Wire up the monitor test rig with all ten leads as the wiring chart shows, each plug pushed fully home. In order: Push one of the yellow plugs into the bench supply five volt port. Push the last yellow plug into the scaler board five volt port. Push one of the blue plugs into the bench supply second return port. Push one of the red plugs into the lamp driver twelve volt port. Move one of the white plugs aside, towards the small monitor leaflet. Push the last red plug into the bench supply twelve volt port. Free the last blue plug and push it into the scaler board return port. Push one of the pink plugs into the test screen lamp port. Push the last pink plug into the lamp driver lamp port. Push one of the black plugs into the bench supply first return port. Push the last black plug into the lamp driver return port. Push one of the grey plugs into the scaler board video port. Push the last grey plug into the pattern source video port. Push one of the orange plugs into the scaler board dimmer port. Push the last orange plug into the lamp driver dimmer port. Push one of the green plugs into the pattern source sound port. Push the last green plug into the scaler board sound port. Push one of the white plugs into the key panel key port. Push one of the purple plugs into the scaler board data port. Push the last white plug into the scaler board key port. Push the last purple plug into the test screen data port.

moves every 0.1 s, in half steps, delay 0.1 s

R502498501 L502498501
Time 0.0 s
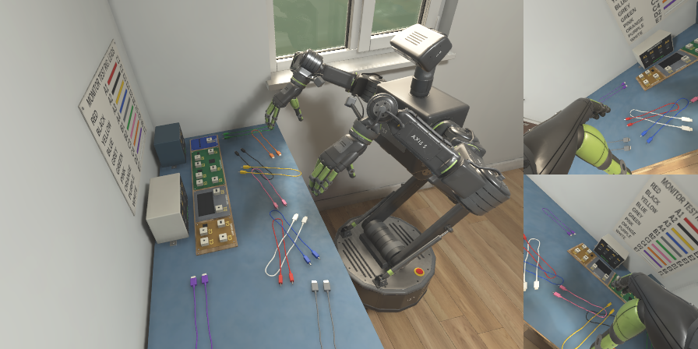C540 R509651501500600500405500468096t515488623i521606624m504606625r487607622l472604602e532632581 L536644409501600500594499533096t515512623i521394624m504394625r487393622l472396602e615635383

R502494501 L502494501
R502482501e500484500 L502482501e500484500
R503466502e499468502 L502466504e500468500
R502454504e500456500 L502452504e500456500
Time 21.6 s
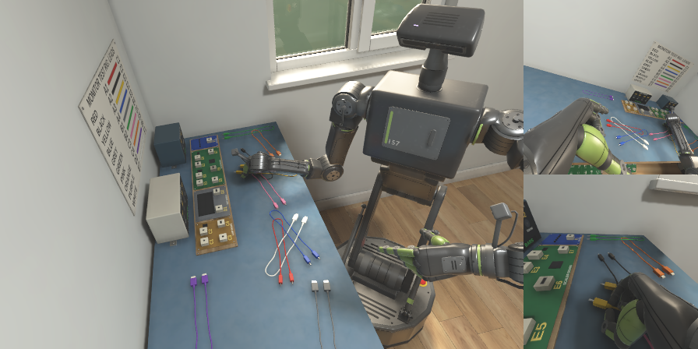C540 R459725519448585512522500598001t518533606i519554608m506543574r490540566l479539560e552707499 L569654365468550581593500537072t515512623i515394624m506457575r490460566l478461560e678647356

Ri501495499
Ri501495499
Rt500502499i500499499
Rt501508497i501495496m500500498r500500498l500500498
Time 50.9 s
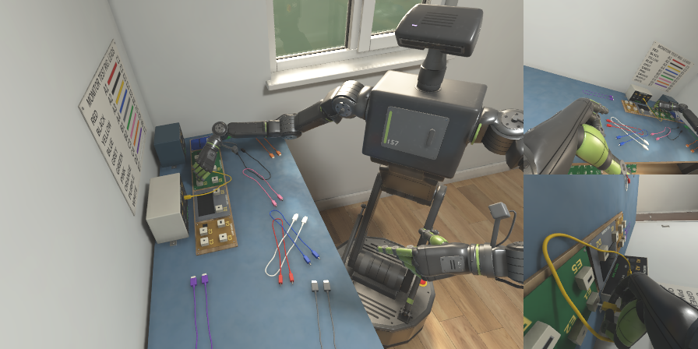C540 R411711501424563483521499402002t518534606i518556609m507545562r490543555l478542551e515678532 L568654365468550581593500537072t515512623i515394624m506457575r490460566l478461560e678647356

Rt501508496
Rm500500501
R503496502497500505500
R504496501493500510500
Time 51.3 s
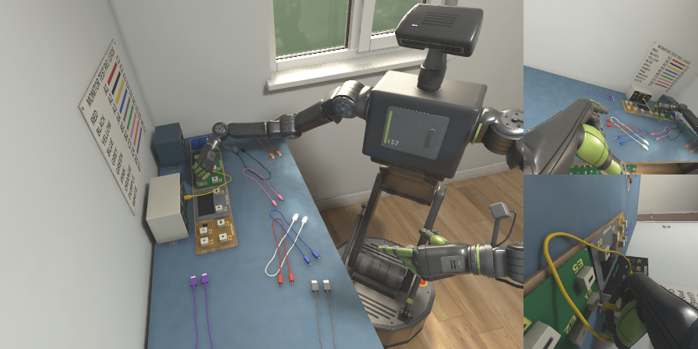C540 R412711501424563484521500402002t518534606i518556609m507545562r490543555l478542551e515678532 L569654365468550581593500537072t515512623i515394624m506457575r490460566l478461560e678647356

R506496499492500514500
R506496499491500516500
R506496499492500514500
R504496501494500513500
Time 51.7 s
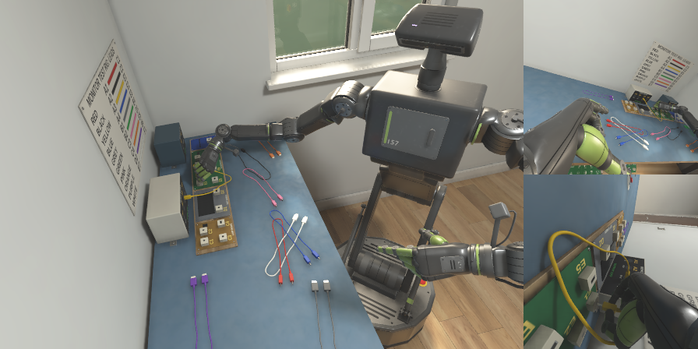C540 R412710501419555481521497402002t518534606i518556609m507545563r490543555l478542551e518681531 L569654365468550581593500537072t515512623i515394624m506457575r490460566l478461560e678647356

hold
hold
R503496500
hold
hold
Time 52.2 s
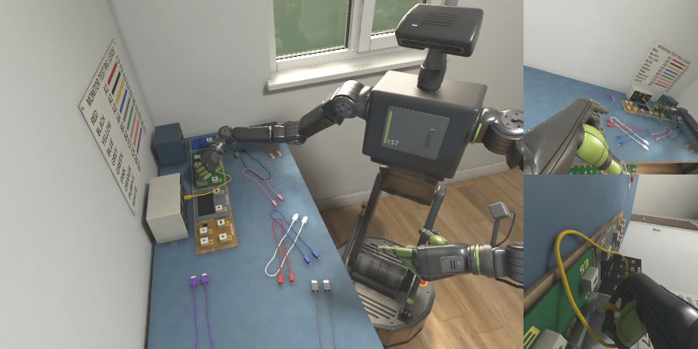C540 R412710501416550479521495402002t518534606i518556609m507545563r490543555l478542551e520683530 L569654365468550581593500537072t515512623i515394624m506457575r490460566l478461560e678647356

R503498500
R502498497
R502500497
R503500500
R503504500
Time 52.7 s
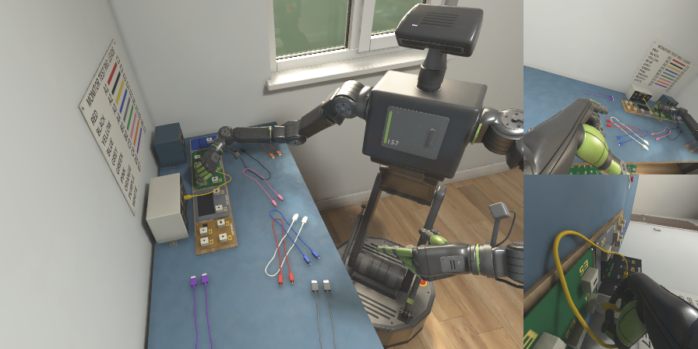C540 R412710501416550479521495402002t518534606i518556609m507545563r490543555l478542551e520684530 L569654365468550581593500537072t515512623i515394624m506457575r490460566l478461560e678647356

R503504500
hold
hold
R503506502497500500500t501511495i502488493r500500501
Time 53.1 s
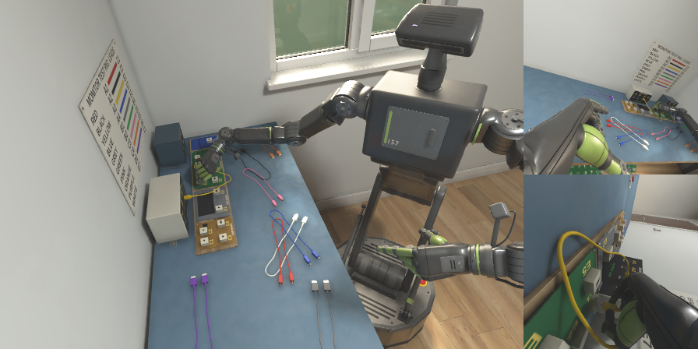C540 R412711501416550479521495402002t517534606i518557609m507545563r490543555l478542551e520684529 L569654365468550581593500537072t515512623i515394624m506457575r490460566l478461560e678647356

R504512505493500503500t502517491i504483489l500500501
R504516505493500500500t503521487i504480485
R504518505492500497500t505522486i503478483
R502518504492500497500t506523485i505477482l501500500
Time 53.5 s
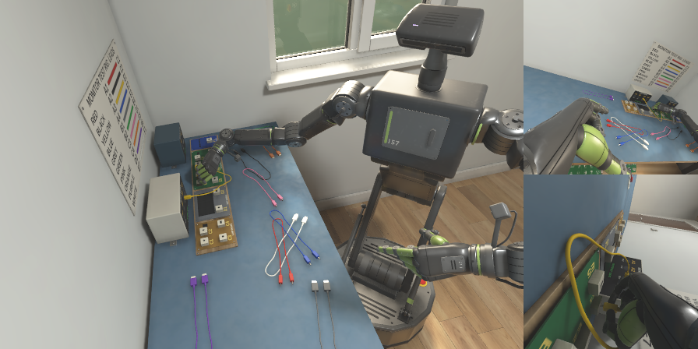C540 R412712501415548477521491403001t515535606i519557609m507545563r490543556l478542551e520684528 L569654365468550581593500537072t515512623i515394624m506457575r490460566l478461560e678647356

R503522502494500498500
R503522502497500498500r500500499
R503522502497500498500
R502520501
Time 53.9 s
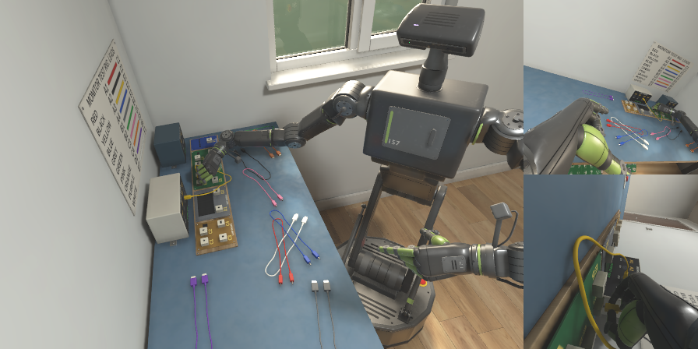C540 R412714501416547475521486403001t514535606i518557610m507545563r490543556l478542551e519685526 L569654365468550581593500537072t515512623i515394624m506457575r490460566l478461560e678647356

hold
hold
hold
R503514502500500503500
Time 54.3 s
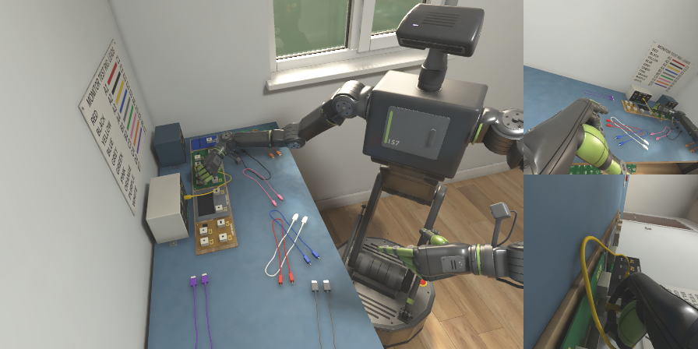C540 R412715501416547474521485403001t514535606i518557610m507545563r490543556l478542551e518685526 L569654365468550581593500537072t515512623i515394624m506457575r490460566l478461560e678647356

R503516502498498506500
hold
R503514502502500501500
R502508501507502500500
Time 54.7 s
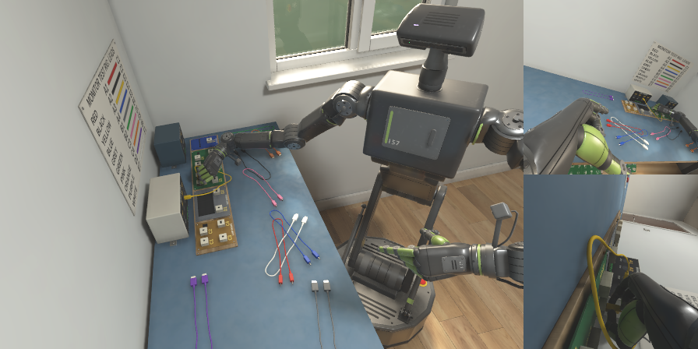C540 R412715501414544473522485404001t514535606i518557610m507545563r490543556l478542551e518685525 L569653365468550581593500537072t515512623i515394624m506457575r490460566l478461560e678647356

R500500500512500501500t509523485
R499494502513500502500
R499488502512500504500
hold
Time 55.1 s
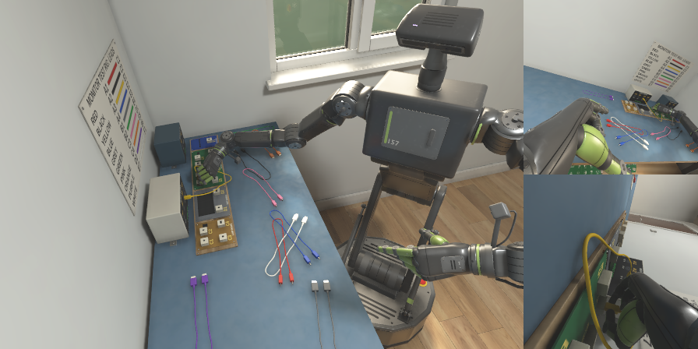C540 R412714501414545477522493403001t517535607i518557610m507545563r490543556l478542551e520685527 L569654365468550581593500537072t515512623i515394624m506457575r490460566l478461560e678647356

R502492501502500501500t505520488i505480485m500500499l500500499
hold
Rt504522486i505479483
Rt503518490i504483488
Rt501506497i501493496
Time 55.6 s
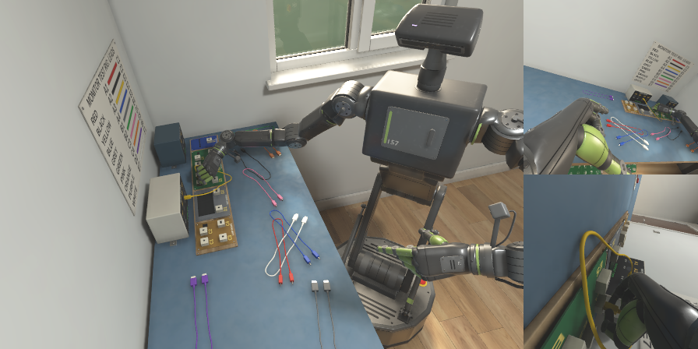C540 R412714501414545478522495403001t519534607i518556609m507545562r490543555l478542550e520685527 L569654365468550581593500537072t515512623i515394624m506457575r490460566l478461560e678647356

R503496500t500499500i500501500
Rt500497500i500503500
Rt500495500i499505500
R503496502t499492501i499509498m500499505r500498504l500499503
R506496502t499497500i499506499m500498507r500499503l501497504
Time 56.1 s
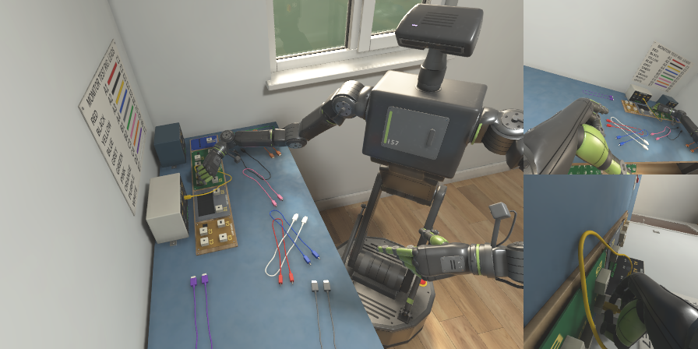C540 R412713501413545478522495403006t519531607i518559610m507545562r490543555l478542550e520685527 L569654365468550581593500537072t515512623i515394624m506457575r490460566l478461560e678647356

R510492503t499501499i500502499m500498508r500498507l500499505
R517488504m499500506r500499504l500499503
R525482506m499501505
R530478506t500501500m500501503r500500502l500500502
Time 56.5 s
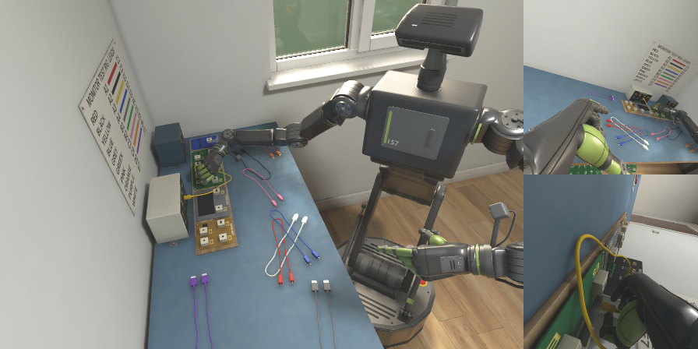C540 R414712502414545478522495403010t517529606i518565608m506543571r490541562l478540556e524686530 L569654365468550581593500537072t515512623i515394624m506457575r490460566l478461560e678647356

R521482505l501500502
Rm500500501r500500502
Rr500500502l500500502
Rl500500502
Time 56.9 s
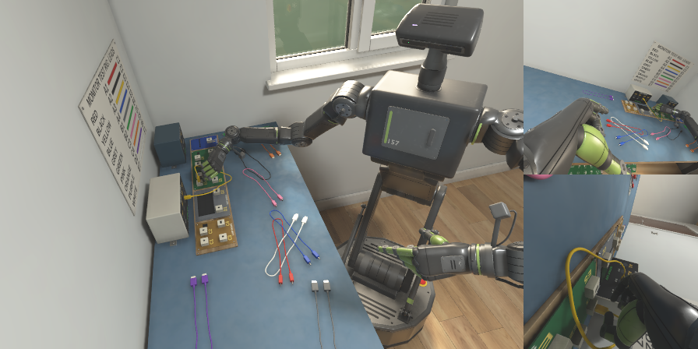C540 R418710503414545478522495403009t517530606i518565608m506544574r490541564l479539558e526687531 L569653365468550581593500537072t515512623i515394624m506457575r490460566l478461560e678647356

hold
hold
R523482506
R546464511501502498500
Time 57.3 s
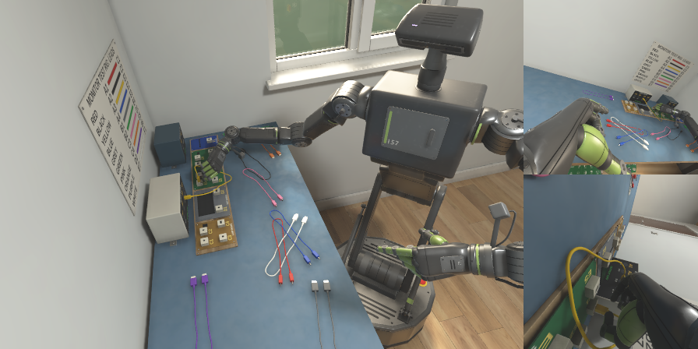C540 R417710503414545478522495403009t517530606i518565608m506543574r490541565l478539559e526687531 L569654365468550581593500537072t515512623i515394624m506457575r490460566l478461560e678647356

R573448515496502488500
R588438511491504474500
R595442491488506457500
R593456465486510444500e536470550
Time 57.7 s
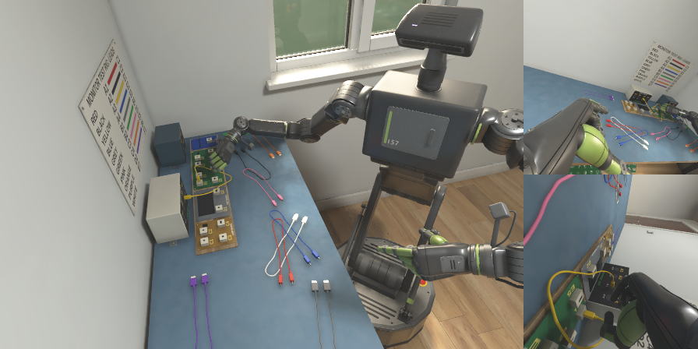C540 R434699505420556478519489402009t517530606i518564608m506543574r490541565l478539559e540686542 L569653365468550581593500537072t515512623i515394624m506457575r490460566l478461560e678647356

R579474443485512438500e517470539
R566490431486514436500
R555500426486518436500
R549506427486520436500
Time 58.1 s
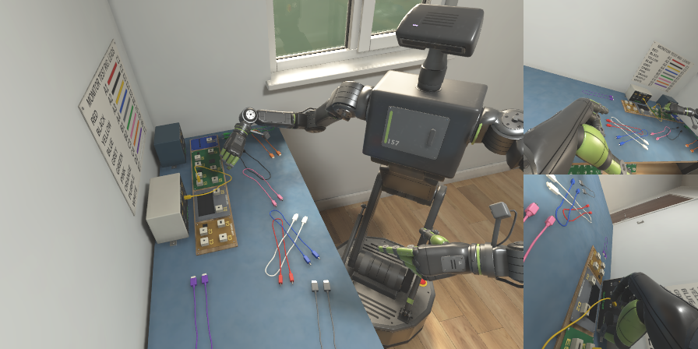C540 R451696492450584477501474403009t517530606i518564608m506543574r490541565l478539559e541680548 L569653365468550581593500537072t515512623i515394624m506457575r490460566l478461560e678647356

R549506427489522436500
R550506425491524437500
R553508422492528438500
R555508419493532441500
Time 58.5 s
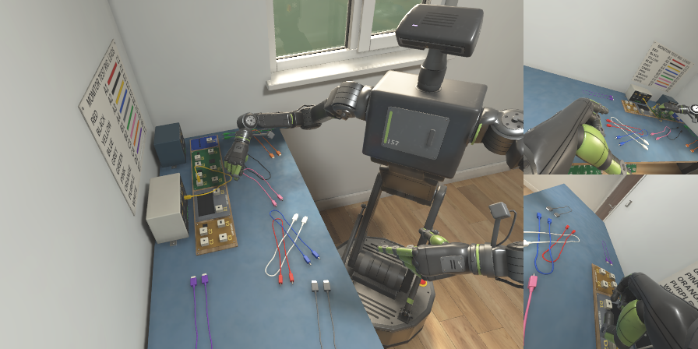C540 R462699478484596476476473407009t517530606i518564608m506543574r490541565l478539559e536678548 L569653365468550581593500537072t515512623i515394624m506457575r490460566l478461560e678647356

R561510414495536445500
R568512408496538450500
R573512404496540458500
R575512404494540467500
